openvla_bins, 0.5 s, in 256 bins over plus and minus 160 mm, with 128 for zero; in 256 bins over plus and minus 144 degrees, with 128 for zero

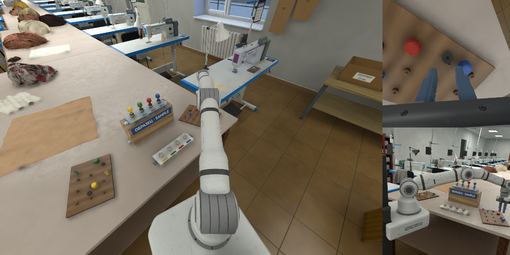R 106 -166 1056, 14 73 66, 96 -28 10, 27. Base. Camera 730, 0 -69 -73

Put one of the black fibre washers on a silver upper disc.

132 140 146 128 131 130 63 128 128 128
